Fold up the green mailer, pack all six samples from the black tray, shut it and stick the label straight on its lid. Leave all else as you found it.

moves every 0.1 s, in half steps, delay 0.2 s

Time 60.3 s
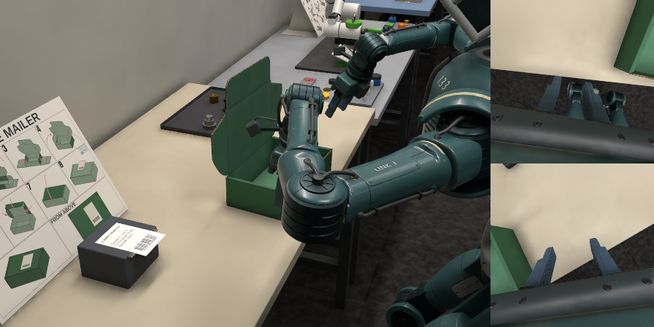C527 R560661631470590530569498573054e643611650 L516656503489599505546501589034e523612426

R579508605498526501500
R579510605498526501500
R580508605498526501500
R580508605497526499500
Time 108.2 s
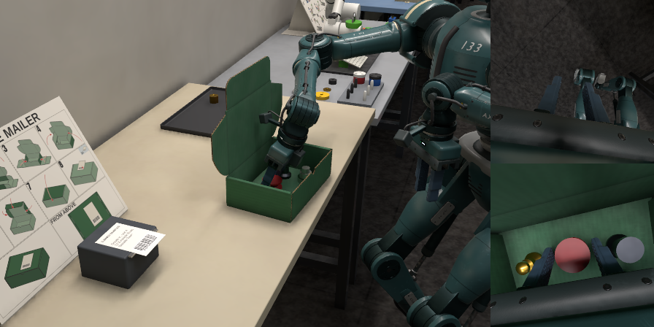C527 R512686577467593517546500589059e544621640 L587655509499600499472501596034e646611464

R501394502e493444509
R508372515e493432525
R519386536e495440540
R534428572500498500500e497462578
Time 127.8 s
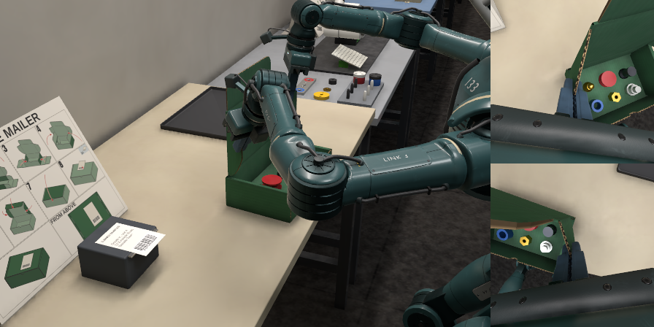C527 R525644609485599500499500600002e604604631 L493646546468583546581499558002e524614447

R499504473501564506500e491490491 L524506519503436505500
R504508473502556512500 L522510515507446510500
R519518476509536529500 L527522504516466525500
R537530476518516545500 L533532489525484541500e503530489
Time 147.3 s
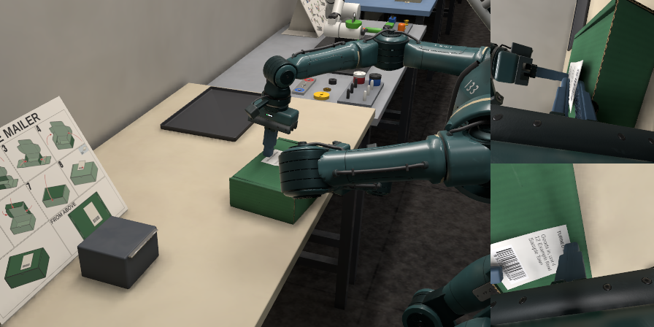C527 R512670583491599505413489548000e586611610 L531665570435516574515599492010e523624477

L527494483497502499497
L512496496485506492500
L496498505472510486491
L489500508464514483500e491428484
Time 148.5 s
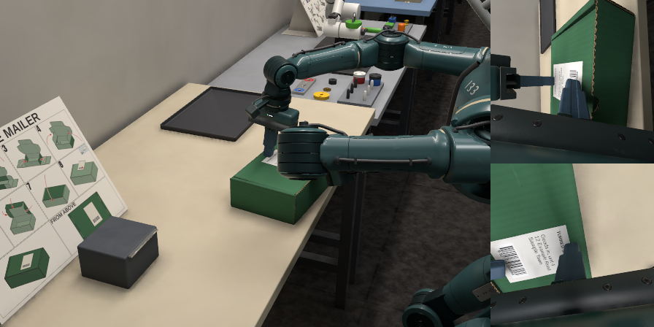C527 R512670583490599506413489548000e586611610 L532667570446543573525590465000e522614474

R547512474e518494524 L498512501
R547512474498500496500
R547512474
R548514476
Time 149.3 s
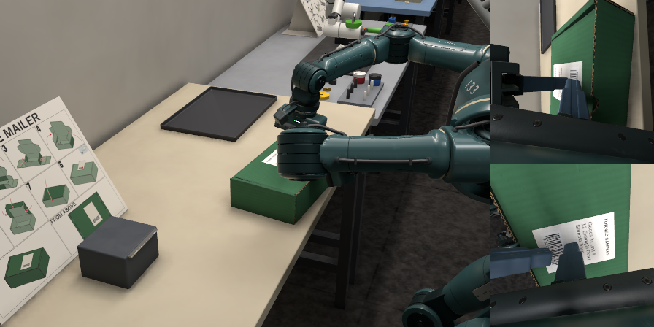C527 R528670574490599506413488547000e592610618 L532667570446543572526590465000e522614474

R542444577497526504514e559470559 L437454439500508500510e509448386
R553462601496532505500e580478573 L421468422500508500500e521464362
R559470609496534505512 L419476417500508500510e533474364
R561476613498536505500 L419482417500510500500
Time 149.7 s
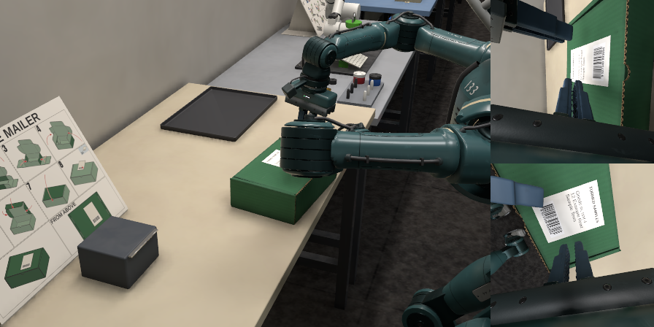C527 R534657585489599506420487558014e599604625 L522656561449544574525590464004e522605460

R562476614498538505508 L416482416500508500515
R561476613498536505500 L418486415500506500500
R558478607498534505500e592498536 L418490412500504500506e553510412
R536488567499522503500e558498519 L420496411e549518426
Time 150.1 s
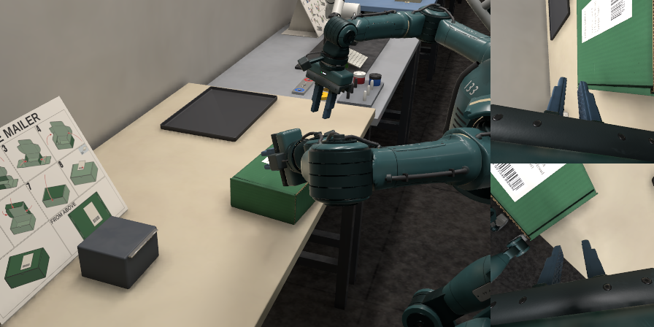C527 R547652609486599507439485578030e619603639 L505652543453544577523590462019e531601433

R512496523e519496506 L424498414500500500505e543510445
L445500441
R497500499 L470500471501500502500
L485500485
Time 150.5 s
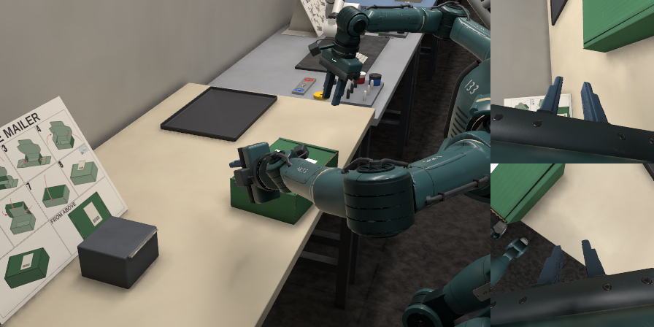C527 R554650620485598509449485585030e632602644 L489651524454544577523590462030e541602417

L487502484
L487500484
L488500486e504494498
L486500487e504494495
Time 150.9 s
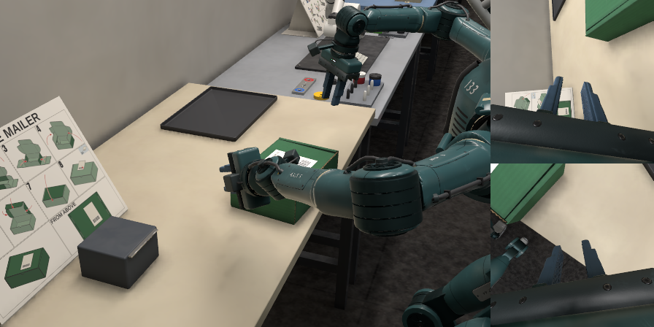C527 R553650620485598509449485585030e631602644 L485651520454544578522590462030e543601416

L485502485e504490498
L487500484e504492498
L484500484e504500495
L483500482500498500500e504506495
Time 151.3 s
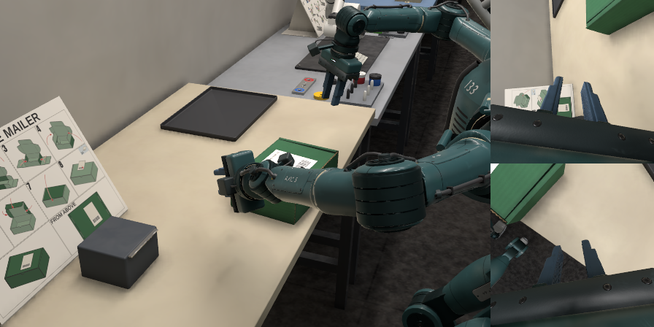C527 R553650620485598509449485585030e631602644 L483652517455544578522590462030e544599415

L487500484e508508493
hold
L496498497
hold
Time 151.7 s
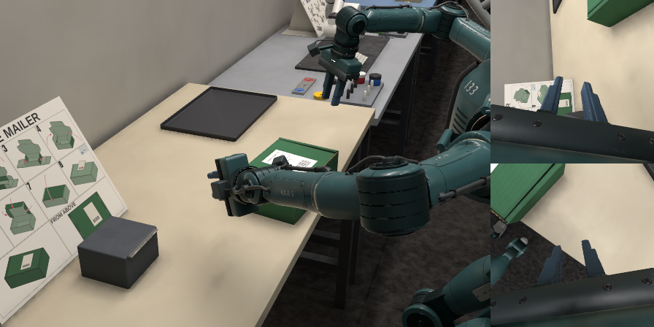C527 R553650620485598509449485585030e631602644 L480651514454544577522590462030e545600414

hold
hold
hold
hold
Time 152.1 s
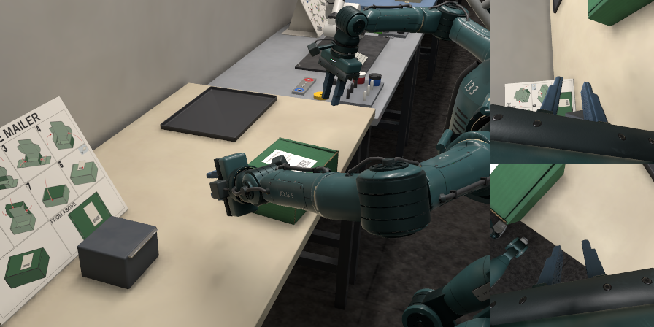C527 R553650620485598509449485585030e631602644 L480651514454544577522590462030e545600414

hold
hold
hold
hold
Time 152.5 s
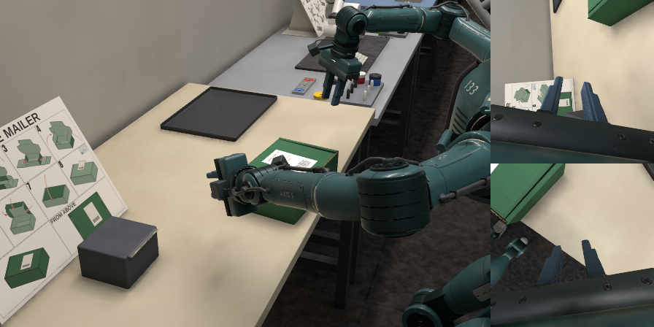C527 R553650620485598509449485585030e631602644 L480651514454544577522590462030e545600414

hold
hold
hold
hold
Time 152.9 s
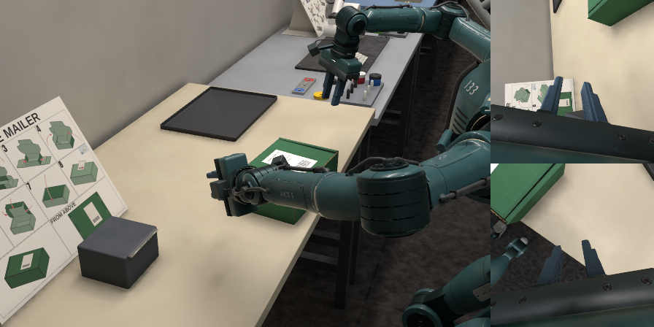C527 R553650620485598509449485585030e631602644 L480651514454544577522590462030e545600414

done
